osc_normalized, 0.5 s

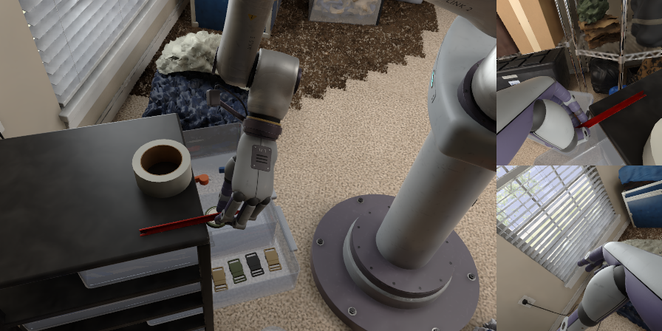R 563 -117 788, 57 72 -40, 72 -67 -20, 106, tips 16 -12 136, 28 115 137, 6 116 138, -18 116 134. L 394 459 650, 30 24 -93, 55 -83 -4, 6, tips 17 -39 136, 23 -63 137, 5 -60 137, -11 -30 85. Camera 206 824 1244, 25 -61 -75, -91 -42 5

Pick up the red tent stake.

[0.000, 0.000, 0.000, 0.000, 0.000, 0.000, -1.00, 0.000, 0.000, 0.000, 0.000, 0.000, 0.000, 0.000, 0.000, 0.000, 0.000, 0.000, 0.000, -0.014, -0.018, 0.081, 0.000, 0.000, 0.000, 1.00, 0.007, -0.019, -0.017, 0.000, 0.017, -0.009, 0.000, 0.016, -0.011, 0.000, 0.006, -0.050]
